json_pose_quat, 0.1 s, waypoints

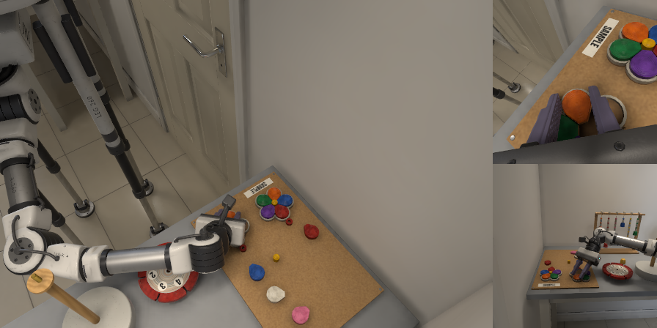R 597 405 27, -63 41 -66, 54 84 0, 35. Base. Camera 1039 288 867, -55 21 -81, 38 92 -2
{"arm": {"position": [0.597, 0.405, 0.027], "rotation": [0.393, -0.258, -0.874, -0.119], "gripper": 0.035}, "base": [0.000, 0.000, 0.000]}

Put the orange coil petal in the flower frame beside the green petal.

{"arm": {"position": [0.597, 0.405, 0.026], "rotation": [0.393, -0.263, -0.873, -0.120], "gripper": 0.040}}
